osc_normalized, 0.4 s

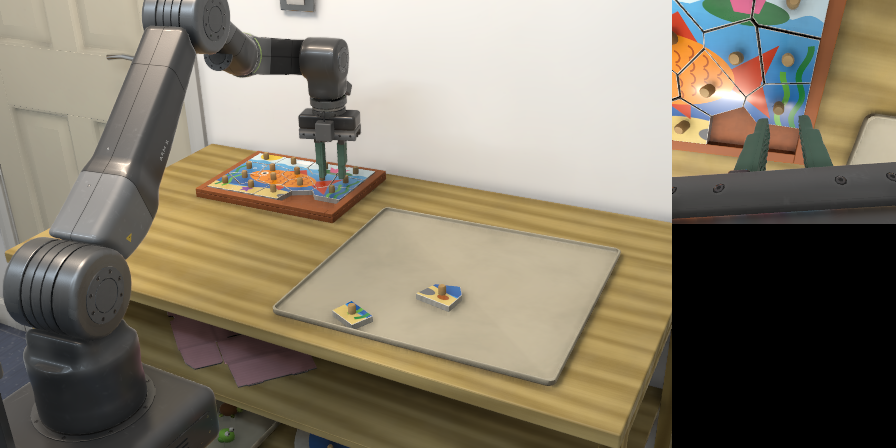R 736 28 70, -1 0 -100, 27 -96 0, 28. Base. Camera -525 -791 683, 76 49 -44, 52 -85 -5

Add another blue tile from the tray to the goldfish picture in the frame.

[-0.271, -0.387, 0.085, 0.001, 0.001, -0.098, 0.48, 0.000, 0.000, 0.000]
